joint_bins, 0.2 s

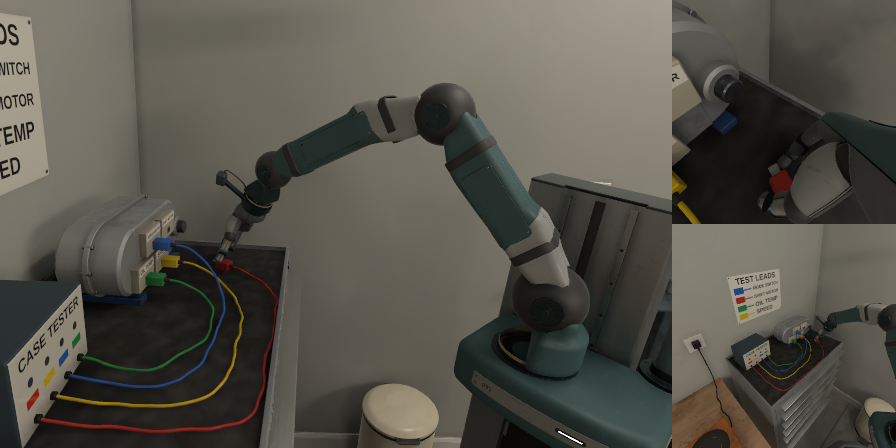R joints 71 33 88 32 63, 305 -600 25, 55 6 -83, -48 -79 -37, 20, tips 15 23 124, 15 72 126, 7 44 74. Torso joints 601. Base. Camera 785 216 448, -67 -66 -33, -72 69 9

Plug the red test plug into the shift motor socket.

131 118 155 92 146 53 128 128 128 128 128 128 128 128 128 128 128 128 128
